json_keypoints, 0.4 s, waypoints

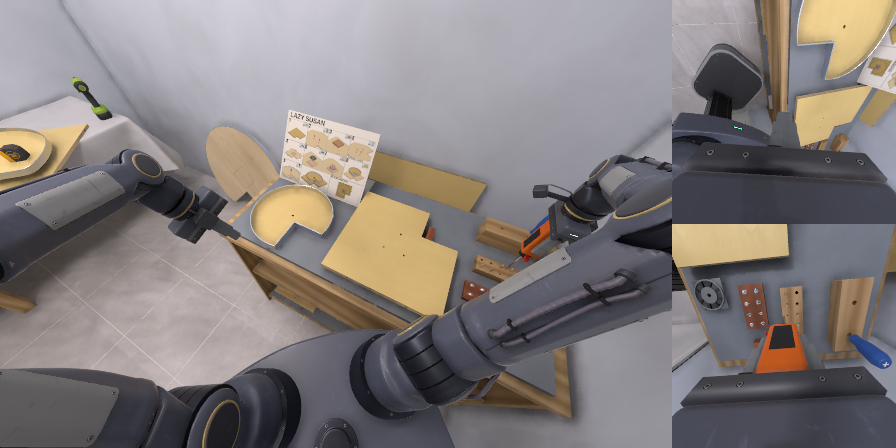R 232 -620 238, 0 1 -100, 74 -67 -1, 42. L 415 148 290, 1 -42 -91, 64 -69 33, 0. Base. Head -14 52. Camera 45 -19 739, 60 -15 -79, -24 -97 0
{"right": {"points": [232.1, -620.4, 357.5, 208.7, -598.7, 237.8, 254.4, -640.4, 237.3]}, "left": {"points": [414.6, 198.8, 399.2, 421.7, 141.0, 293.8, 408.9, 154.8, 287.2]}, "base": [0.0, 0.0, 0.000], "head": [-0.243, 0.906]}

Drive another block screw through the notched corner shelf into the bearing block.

{"right": {"points": [212.8, -654.8, 333.8, 193.0, -637.0, 213.9, 231.7, -672.3, 213.7]}, "left": {"points": [414.5, 198.4, 399.1, 421.7, 140.7, 293.6, 408.8, 154.5, 287.1]}}
